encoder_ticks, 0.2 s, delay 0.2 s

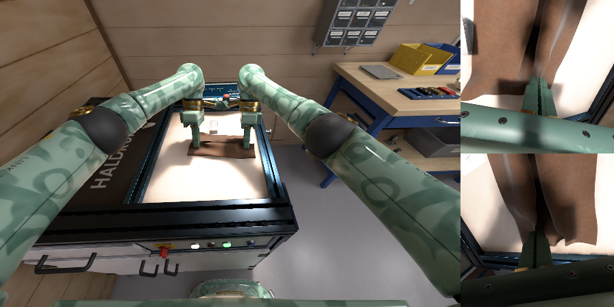R joints 88 -4 -68 31 136 -144 4, 557 -58 927, -40 2 -92, 92 -3 -40, 2. L joints 91 7 -82 40 146 -139 -4, 562 123 928, -40 1 -91, -91 3 40, 2. Torso joints 294. Base. Head 0 49. Camera 162 0 1326, 66 0 -75, 0 -100 0
3046,2005,1278,2404,3590,409,2098,2,3083,2128,1115,2502,3704,462,2004,2,294,0,0,2048,2048,2602

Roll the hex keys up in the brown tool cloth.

3046,1997,1285,2387,3541,444,2058,0,3079,2128,1121,2503,3679,477,1991,1,294,0,0,2048,2049,2603
